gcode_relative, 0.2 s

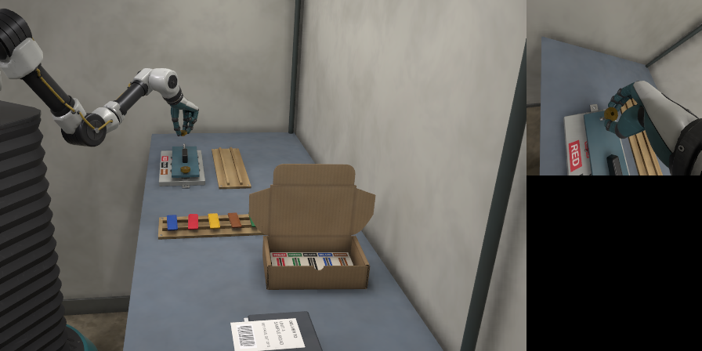R 590 -276 97, 0 0 -100, 100 -3 0, 23, tips 16 28 124, 24 66 126, 7 66 125, -10 43 56, -22 42 51. Base. Camera -860 -1353 652, 82 43 -37, 47 -88 3

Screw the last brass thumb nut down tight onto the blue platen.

G91 G1 X0.0 Y0.0 Z0.0 A0.0 B0.0 C0.0 S8.2
M100 (middle) 0.0 1.3 0.5
M100 (ring) 0.1 0.1 1.0
M100 (little) 0.7 -0.7 1.3
